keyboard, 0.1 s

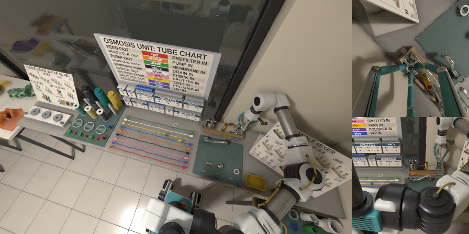R 437 865 433, 0 100 0, -100 0 -8, 15, tips 0 -18 199, 15 9 199, -5 4 199. Base. Camera 971, 0 86 51, 100 1 0

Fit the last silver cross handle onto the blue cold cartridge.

> z5 thumb 0 -3 0 index 2 2 0 middle -2 1 1
